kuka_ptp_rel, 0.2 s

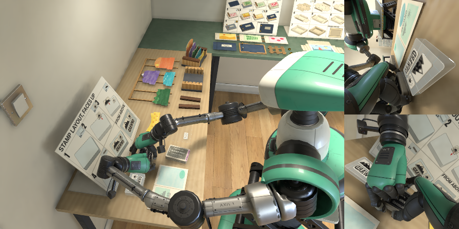R joints 68 -1 -52 77 20 -80 35, 614 107 26, 0 0 -100, 95 32 0, 64, tips 15 6 125, 23 85 125, 7 86 125, -10 41 57, -21 40 52. L joints 86 30 -73 46 126 -97 -160, 603 138 13, 23 -64 -74, 94 33 0, 43, tips 14 -8 125, 15 -87 126, 6 -45 63, -10 -42 56, -22 -42 51. Torso joints 144. Base. Camera 262 630 878, 28 -66 -70, -92 -39 0

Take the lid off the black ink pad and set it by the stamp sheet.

R: PTP_REL {A1 0.02, A2 -0.02, A3 0.01, A4 -0.10, A5 0.03, A6 0.05, A7 -0.03}
R: GRIP(49.9)
L: PTP_REL {A1 -0.27, A2 -0.37, A3 -0.01, A4 -0.66, A5 -0.19, A6 0.04, A7 -0.49}
L: GRIP(27.8)
